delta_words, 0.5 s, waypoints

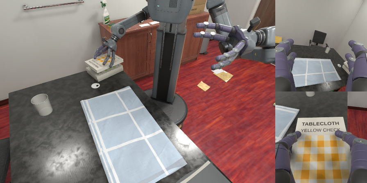R -277 654 1135, -53 69 -50, -69 0 72, 97, tips 22 -67 180, 22 49 178, -22 91 173, -22 -94 171. L 259 273 586, -98 7 -17, -18 -29 94, 151, tips 22 88 176, 22 -88 176, -22 -88 176, -22 88 176. Camera 784, 0 65 76, 100 0 0

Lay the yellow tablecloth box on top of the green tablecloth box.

R left 9 down 33 away 25 cw 2t500500500i500500500m500480506r500520507 L left 1 tipaway 0
